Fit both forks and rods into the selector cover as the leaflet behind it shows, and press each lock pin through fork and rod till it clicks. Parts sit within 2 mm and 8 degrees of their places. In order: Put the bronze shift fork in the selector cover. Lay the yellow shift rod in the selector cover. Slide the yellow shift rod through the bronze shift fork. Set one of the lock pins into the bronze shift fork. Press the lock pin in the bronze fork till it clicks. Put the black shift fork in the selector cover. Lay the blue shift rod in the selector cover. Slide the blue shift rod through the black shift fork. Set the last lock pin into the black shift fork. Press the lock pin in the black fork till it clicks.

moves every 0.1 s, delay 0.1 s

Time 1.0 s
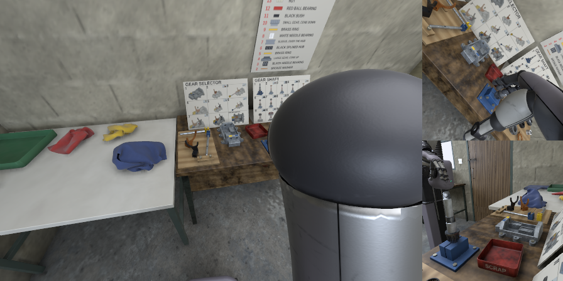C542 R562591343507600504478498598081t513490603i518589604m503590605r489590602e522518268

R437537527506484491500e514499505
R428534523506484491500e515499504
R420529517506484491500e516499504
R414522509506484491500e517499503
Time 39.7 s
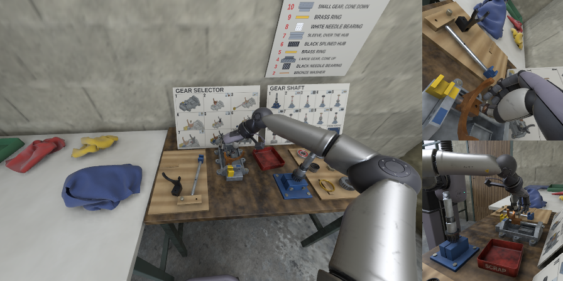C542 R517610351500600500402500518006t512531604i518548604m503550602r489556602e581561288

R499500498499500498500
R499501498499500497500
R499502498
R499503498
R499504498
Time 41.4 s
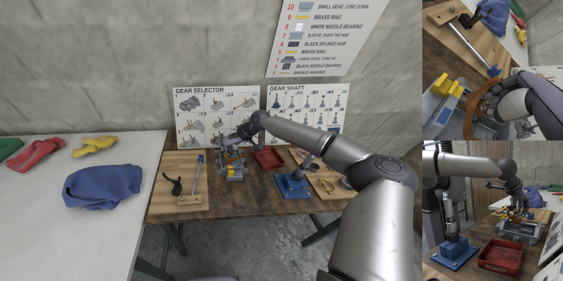C542 R517613351502600499402502518006t512531604i518548604m503550602r489556602e581561288

hold
hold
hold
hold
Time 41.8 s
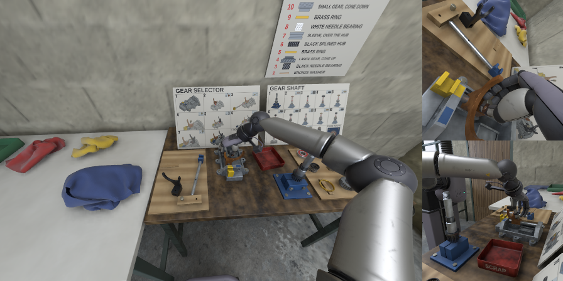C542 R517614351502600499402502518006t512531604i518548603m503550602r489556602e580561288

Rt500505498m500497499
R500500499t500502500i500499500m500499500
Rt500499500i500501500m500501500r500501500
R500499500499499500500t500498500i500502500m500502500r500503500
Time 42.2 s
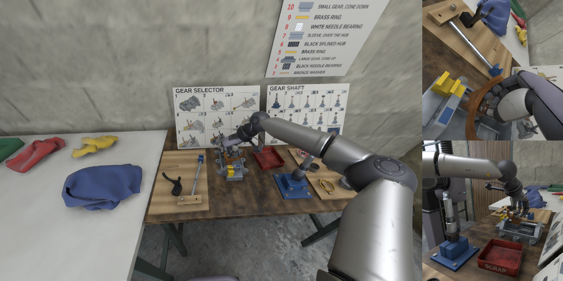C542 R517614351502600499402502518007t512530605i518548604m503550602r489556602e581561288

R501495500500498500500t500497500i500504500m500504500r500504500
R503490501500496501500t500496499i500505500m500505500r500505500
R507487503500493501500t500491500i500508501m500508502
R511488504500490502500i500508501m500506503r500501500
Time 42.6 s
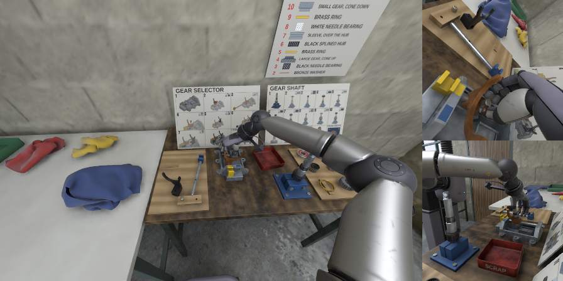C542 R518612351502600499401502515017t512526604i518554604m503556602r489561602e580561288

R511492504500489502500i499506501m501503502r500498500
R510496503500491502500t500497500i499502501m501500502
R507501502500494501500
R504505501m500500501
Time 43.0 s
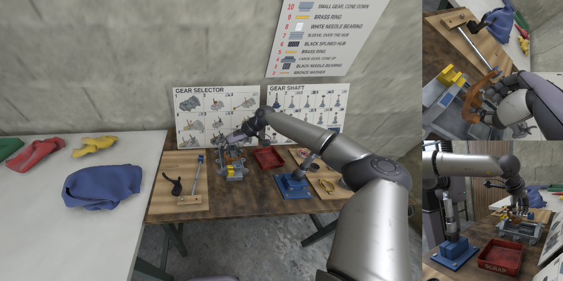C542 R521610352500600499400500505027t512520604i518559605m503559605r489559602e580563289

R502509500
R501510500
R501513500
R502515501500500499500
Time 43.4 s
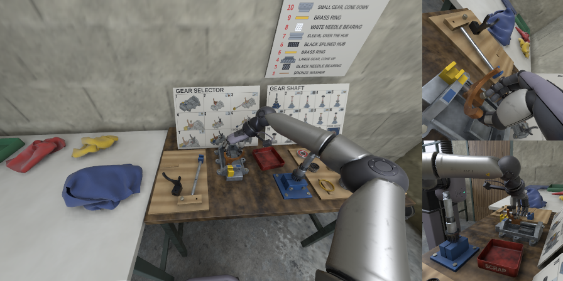C542 R522612353499600499400499504026t512520604i518558605m503559605r489559602e580564290

R502518501
R502518501i500501501
hold
R503516501i500502501
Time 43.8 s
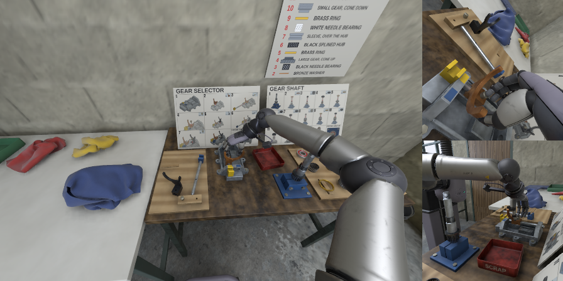C542 R522613353498600500400498504026t512520604i518558605m503559605r489559602e580564291

hold
hold
Ri500502502
R502516501
R502514501t500501500i500500501m500499500r500499500
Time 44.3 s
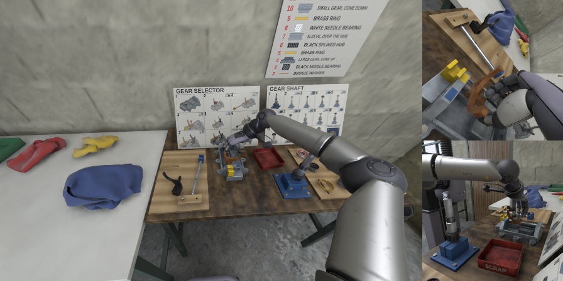C542 R522613353497600500400497504026t512520604i518558605m503559605r489559602e580565291

R502507501t501504500m500498500
R502497501t501508499i500498500m500497500
R502483501t501509498i500496499m500497499
R499468499500502498500t500498500i500498500m500501500
R487454493501511499500e503480491
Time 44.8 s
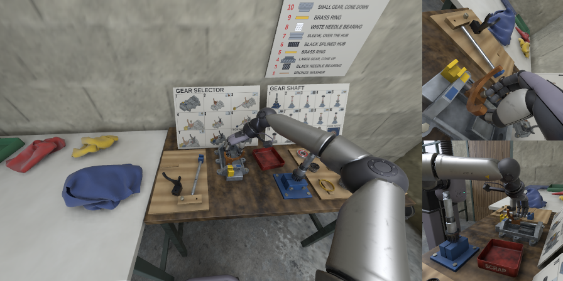C542 R523611352499600499400499504017t513527603i518557605m503556605r489558602e580562289

R473451485501523499500e506474485
R459462477500536499500e507469481
R449477471500546499500
R443489468500551500500
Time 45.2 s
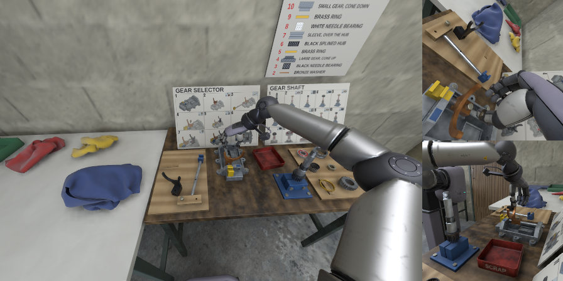C542 R515598349501600499404501528024t513522604i518557605m503558605r489558602e581553284

R440495466501552501500
R439498466501552502500
R441499466501552502500
R442500467501554502500
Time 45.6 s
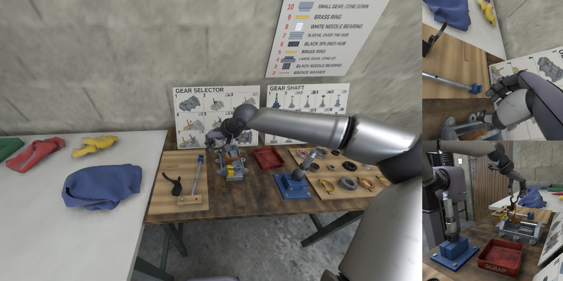C542 R497596339502600499432501573024t513521604i518557605m503558605r489558602e569533279

R442501467501555501500
R441503467501556501500
R441507467501556501500
R447516470502550501500e404496481
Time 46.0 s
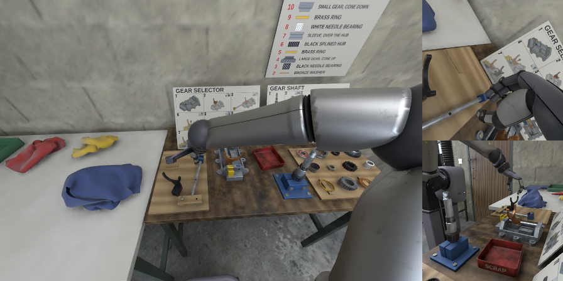C542 R480596329501600499482501598024t513521604i518557605m503558605r489558602e538517271

R455526475502542500500e423510495
R469525482501528500500e450514504
hold
R492508495500507501500
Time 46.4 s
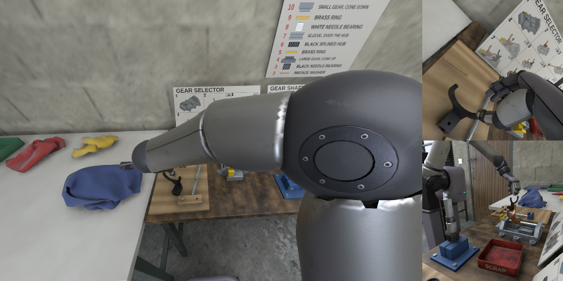C542 R467603322501600500524500597024t513521604i518557605m503558605r489558602e519520270

hold
hold
hold
R500513501e501507511
